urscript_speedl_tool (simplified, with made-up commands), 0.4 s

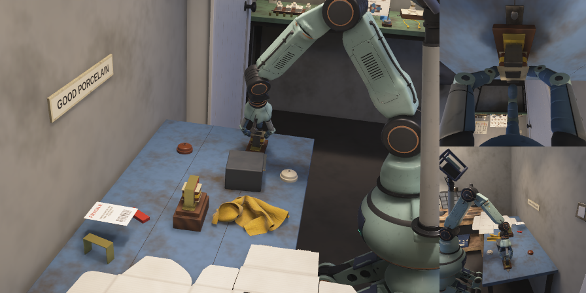R 161 774 1611, 11 89 45, -75 -22 62, 40, tips 0 -32 147, 28 17 146, -16 10 143. Base. Camera 1642, 2 46 89, 100 -3 0

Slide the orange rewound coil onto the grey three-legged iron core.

speedl(in_tool([0.000, 0.000, -0.001, 0.00, 0.00, 0.00]), a=5)
rq_move(174)
set_thumb([0.000, -0.036, 0.007])
set_index([0.029, 0.031, 0.009])
set_middle([-0.008, 0.005, 0.000])
set_base([0.000, 0.000, 0.000])
